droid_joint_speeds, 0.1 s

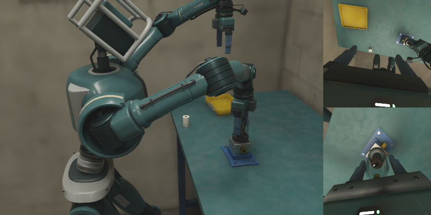R joints 118 8 -120 80 -57 73 97, 492 -16 122, 0 0 -100, 61 79 0, 66. L joints 126 34 -94 68 -67 115 -142, 490 232 358, 0 0 -100, 0 -100 0, 110. Torso joints 380. Base. Camera 127 -976 670, 8 91 -42, 99 -10 -5

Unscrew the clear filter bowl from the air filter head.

[0.00, 0.00, 0.00, 0.00, 0.00, 0.00, 0.00, 0.76, 0.00, 0.00, 0.00, 0.00, 0.00, 0.00, 0.00, 0.00, 0.000, 0.000, 0.000, 0.00]
